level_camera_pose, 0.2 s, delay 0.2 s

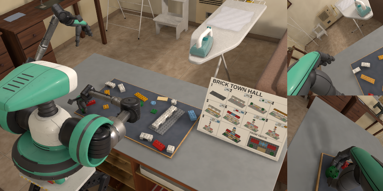R -450 1115 1238, 0 100 0, -60 0 80, 27, tips 15 26 125, 24 67 126, 6 67 126, -10 40 66, -22 40 59. L -376 702 1344, 0 100 0, -48 0 -88, 96, tips 15 12 123, 21 -106 124, 4 -106 125, -13 -107 122, -28 -104 102. Base. Camera 1148, -5 64 77, 100 8 0
R387779559500600500440500580027t500500500i500500500m500500500r500500500l500500500 L406675586500600500452500412096t500500500i500500500m500500500r500500500l500500500 B500500500

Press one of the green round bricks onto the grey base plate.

R387779559500600500440500580010t501518495i498490497m500492497r500500497l501500498
